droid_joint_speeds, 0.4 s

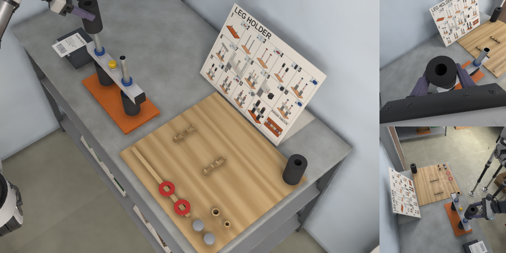R joints -77 88 54 65 76 85 39, 782 393 1142, 65 -36 -67, -48 -87 1, 58. Torso joints 627. Camera 324 -583 2039, 37 41 -83, 74 -67 0

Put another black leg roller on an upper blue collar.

[-0.07, -0.18, 0.08, 0.16, 0.07, -0.10, 0.03, 0.56, 0.000]
